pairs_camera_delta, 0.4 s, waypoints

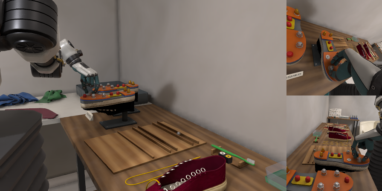R -249 -22 1119, 1 97 24, 97 5 -23, 22, tips 15 28 124, 24 65 126, 6 65 125, -9 41 65, -22 40 58. Base. Camera 418, -1 -97 -24

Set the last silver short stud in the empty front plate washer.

position x=+0 y=-14 z=-3 grip=-1 thumb thumb_x=+0 thumb_y=+0 thumb_z=+0 index index_x=+0 index_y=+0 index_z=+0 middle middle_x=+0 middle_y=+0 middle_z=+0 ring ring_x=+0 ring_y=+0 ring_z=+0 little little_x=+0 little_y=+0 little_z=+2 | base forward=+0 left=+0 turn_left=+0.0
